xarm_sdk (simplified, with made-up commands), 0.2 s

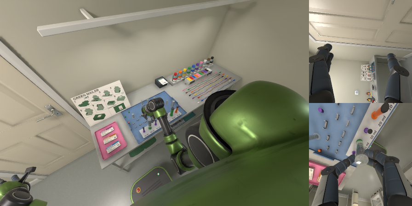R 457 -227 175, -5 -3 -100, -82 -58 6, 20, tips 0 -19 144, 12 18 146, -12 19 146. L 466 484 388, 83 56 0, 0 0 -100, 126, tips 0 75 145, 12 -74 147, -12 -74 147. Base. Head -33 52. Camera 94 -40 899, 52 -34 -78, -55 -84 0
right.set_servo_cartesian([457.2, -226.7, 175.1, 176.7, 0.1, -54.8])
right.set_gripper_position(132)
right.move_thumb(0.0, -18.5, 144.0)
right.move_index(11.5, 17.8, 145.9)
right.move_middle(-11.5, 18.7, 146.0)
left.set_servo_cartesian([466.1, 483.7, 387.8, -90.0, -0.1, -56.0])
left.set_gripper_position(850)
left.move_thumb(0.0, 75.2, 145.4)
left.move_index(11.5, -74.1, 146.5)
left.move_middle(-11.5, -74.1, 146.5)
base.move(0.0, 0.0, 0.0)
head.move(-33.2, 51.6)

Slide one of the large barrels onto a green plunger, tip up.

right.set_servo_cartesian([455.8, -227.5, 133.6, 176.7, 0.2, -54.8])
right.set_gripper_position(33)
right.move_thumb(0.0, 7.7, 131.8)
right.move_index(11.5, -5.8, 135.6)
right.move_middle(-11.5, -6.5, 135.0)
left.set_servo_cartesian([466.5, 483.5, 388.1, -90.1, -0.1, -56.0])
base.move(0.1, -0.1, 0.0)
